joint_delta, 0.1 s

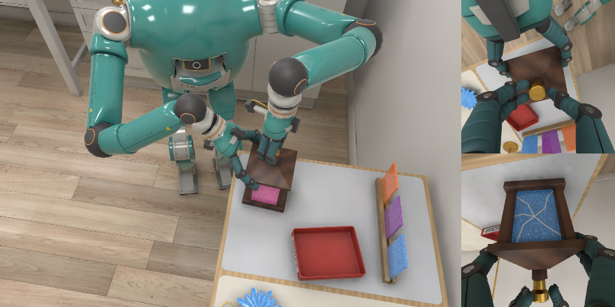R joints 91 32 -34 107 62 -80 -79, 534 101 905, 29 66 -69, -91 41 0, 110, tips 0 -65 145, 12 60 146, -12 64 147. L joints 131 59 -71 87 -75 103 -163, 547 130 976, 1 0 -100, -73 68 -1, 28, tips 0 23 145, 12 -22 147, -12 -22 146. Torso joints 330. Base. Camera 1018 -67 1691, -55 11 -83, 17 98 1

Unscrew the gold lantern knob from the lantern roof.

R499500500501499501499485t500534502i500478502m500471502 L500497498496501503504495t500496500i500505500m500504500 B500500500
